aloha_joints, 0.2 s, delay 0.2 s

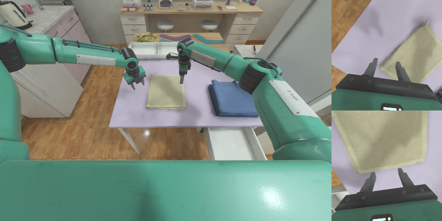R joints 80 15 -88 56 -98 85 134, 747 -105 951, -1 0 -100, 100 -4 -1, 66. L joints 102 31 -121 93 88 -59 -85, 660 170 969, 20 1 -98, 52 -85 10, 53. Torso joints 711. Base. Head 0 56. Camera 127 1 1490, 55 0 -83, 0 -100 0
[1.775, 0.537, -2.119, 1.628, 1.534, -1.031, -1.479, 0.48, 1.391, 0.262, -1.528, 0.984, -1.709, 1.476, 2.335, 0.60, 0.711, 0.000, 0.000, 0.000, -0.001, 0.981]

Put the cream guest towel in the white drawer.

[1.732, 0.442, -2.098, 1.462, 1.634, -1.071, -1.300, 0.49, 1.360, 0.245, -1.538, 0.943, -1.722, 1.442, 2.315, 0.60, 0.711, 0.000, 0.000, 0.000, 0.000, 0.980]
